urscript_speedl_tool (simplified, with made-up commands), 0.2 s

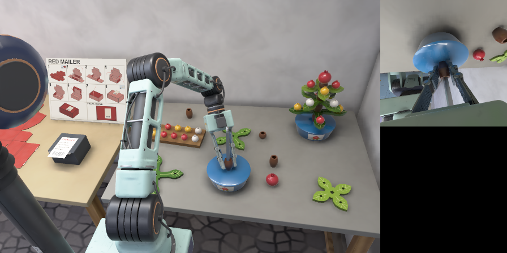R 56 805 739, 15 76 -63, 98 0 22, 29. Base. Camera 890, -6 64 76, 99 10 0

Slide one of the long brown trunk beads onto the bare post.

speedl(in_tool([0.001, 0.000, 0.001, -0.01, -0.01, 0.01]), a=5)
rq_move(214)
set_base([0.000, 0.000, 0.00])
